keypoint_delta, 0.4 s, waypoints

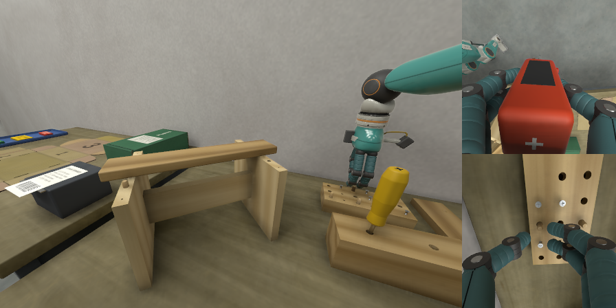R 338 233 393, 1 100 -1, -42 -1 -91, 19, tips 0 -19 145, 12 18 146, -12 17 147. L -527 -66 -33, -1 100 -2, -84 1 54, 35, tips 0 25 144, 12 -27 146, -12 -27 146. Base. Head 0 22. Camera 1068, 0 38 93, 100 0 0

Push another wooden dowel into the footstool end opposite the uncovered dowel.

R500518499498501499501501507t500500500i500500500m500501500 L502500501509499490484500506t500456473i500540480m500538484 B500500500
